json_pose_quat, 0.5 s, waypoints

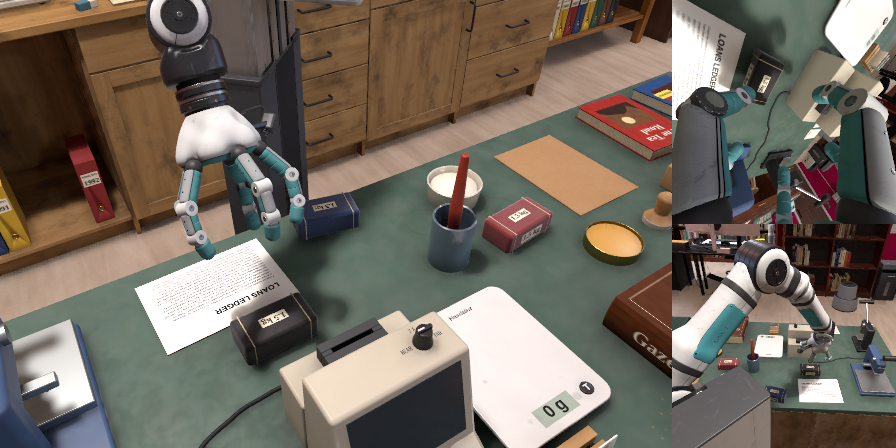R 138 -661 186, 38 -41 -83, 23 -83 51, 112, tips 0 -64 147, 61 -20 147, 38 51 147, -38 52 147, -60 -20 147. Camera 374 -1124 629, -19 73 -65, 97 24 -1
{"arm": {"position": [0.138, -0.661, 0.186], "rotation": [0.242, 0.944, 0.160, 0.159], "gripper": 0.112, "thumb": [0.000, -0.064, 0.147], "index": [0.061, -0.020, 0.147], "middle": [0.038, 0.051, 0.147], "ring": [-0.038, 0.052, 0.147], "little": [-0.060, -0.020, 0.147]}}

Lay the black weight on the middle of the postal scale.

{"arm": {"position": [0.159, -0.675, 0.113], "rotation": [0.120, 0.913, 0.388, 0.051], "middle": [0.037, 0.051, 0.146]}}
